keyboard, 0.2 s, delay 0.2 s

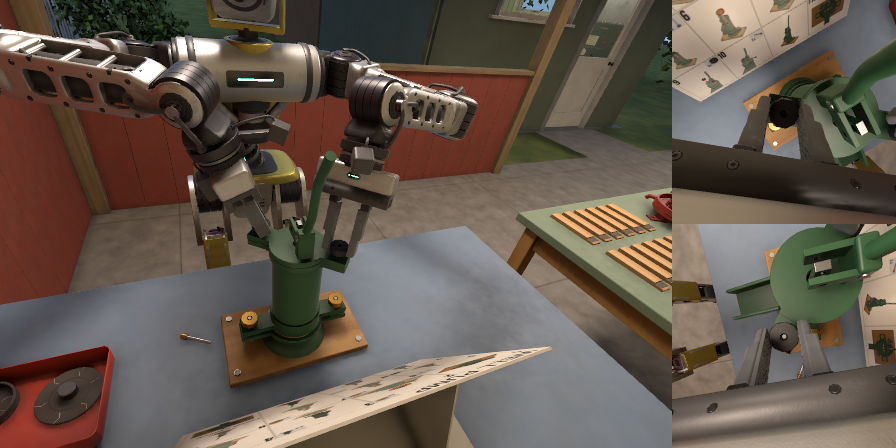R -87 315 425, 35 93 14, 38 0 -93, 28. L 40 315 385, -14 93 -35, -93 0 37, 29. Base. Camera 570, 6 58 81, 99 -11 0

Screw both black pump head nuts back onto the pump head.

R> a1 e20 x28 L> d1 e21 x29
